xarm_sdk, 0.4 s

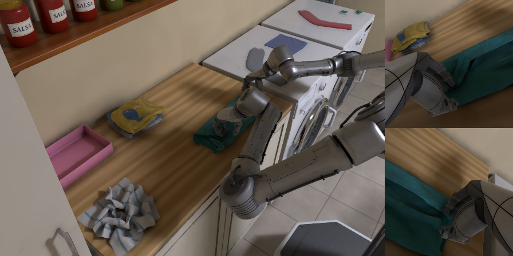R 621 -99 43, -13 11 -99, 99 3 -13, 26, tips 15 29 134, 25 72 135, 7 72 135, -12 72 132. L 561 158 50, -7 -12 -99, -98 -17 9, 26, tips 15 -29 134, 25 -72 135, 6 -72 135, -11 -73 131. Base. Camera 54 969 915, 49 -56 -67, -76 -65 0
right.set_servo_cartesian([621.1, -98.6, 42.8, -172.7, -6.3, 90.9])
right.set_gripper_position(216)
right.move_thumb(15.1, 29.5, 134.2)
right.move_index(24.9, 71.9, 135.4)
right.move_middle(6.6, 72.2, 135.2)
right.move_ring(-11.6, 72.4, 131.5)
left.set_servo_cartesian([561.4, 158.4, 50.4, 174.7, -6.4, -79.7])
left.set_gripper_position(216)
left.move_thumb(15.1, -29.4, 134.1)
left.move_index(24.7, -71.9, 135.2)
left.move_middle(6.3, -72.0, 135.2)
left.move_ring(-11.1, -72.5, 131.4)
base.move(0.0, 0.0, 0.0)

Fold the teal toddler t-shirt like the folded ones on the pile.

right.set_servo_cartesian([619.4, -99.1, 75.6, -174.8, -7.2, 90.7])
right.set_gripper_position(239)
right.move_thumb(15.1, 28.7, 134.2)
right.move_index(24.9, 72.9, 135.4)
right.move_middle(6.6, 73.2, 135.2)
right.move_ring(-11.6, 74.4, 131.5)
left.set_servo_cartesian([556.3, 158.5, 81.1, 177.0, -7.8, -80.0])
left.set_gripper_position(235)
left.move_thumb(15.0, -28.2, 134.0)
left.move_index(24.7, -72.9, 135.2)
left.move_middle(6.3, -73.0, 135.2)
left.move_ring(-11.1, -73.5, 131.4)
base.move(0.1, 0.0, 0.0)
